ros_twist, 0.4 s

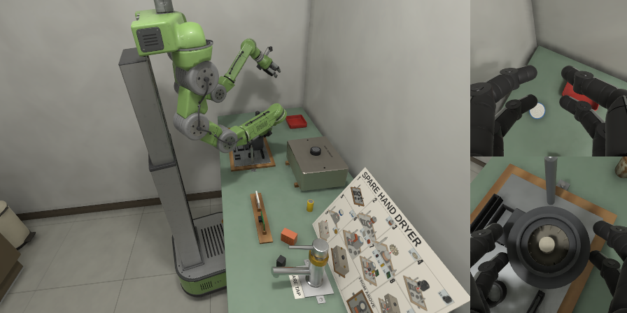R 383 85 83, -21 60 -77, 95 32 0, 94, tips 19 -55 147, 18 55 147, -18 55 147, -18 -55 147. L 622 370 318, 69 15 -71, 21 -98 0, 25, tips 19 20 147, 18 -20 146, -18 -20 147, -18 21 147. Base. Camera -19 -1048 807, 19 79 -58, 95 -29 -8

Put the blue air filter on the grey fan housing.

right_twist: {linear: {x: 0.001, y: -0.001, z: 0.083}, angular: {x: 0.00, y: 0.00, z: 0.00}}
right_gripper: {position: 0.094}
right_thumb: {thumb_x: 0.000, thumb_y: 0.000, thumb_z: 0.000}
right_index: {index_x: 0.000, index_y: 0.000, index_z: 0.000}
right_middle: {middle_x: 0.000, middle_y: 0.000, middle_z: 0.000}
right_ring: {ring_x: 0.000, ring_y: 0.000, ring_z: 0.000}
left_twist: {linear: {x: 0.000, y: 0.000, z: 0.000}, angular: {x: 0.00, y: 0.00, z: 0.00}}
left_gripper: {position: 0.025}
left_thumb: {thumb_x: 0.000, thumb_y: 0.000, thumb_z: 0.000}
left_index: {index_x: 0.000, index_y: 0.000, index_z: 0.000}
left_middle: {middle_x: 0.000, middle_y: 0.000, middle_z: 0.000}
left_ring: {ring_x: 0.000, ring_y: 0.000, ring_z: 0.000}
cmd_vel: {linear: {x: 0.000, y: 0.000}, angular: {z: 0.000}}
